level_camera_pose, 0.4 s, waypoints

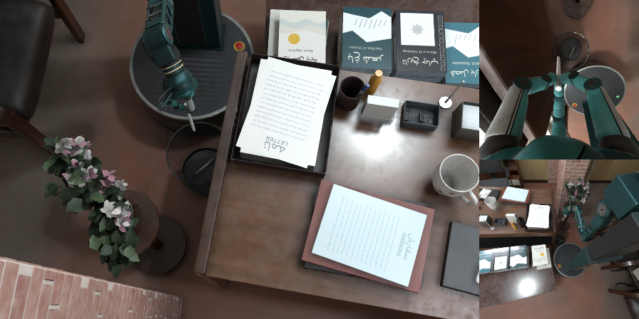R -216 1397 594, 4 98 -20, -55 19 81, 5, tips 0 -12 152, 9 5 152, -9 5 152. Camera 2159, -4 96 29, 100 4 0
R446849399504598480445519581005t500500500i500500500m500500500

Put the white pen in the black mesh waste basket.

R446874399504598480445519581000t500507497i492493495m509493494
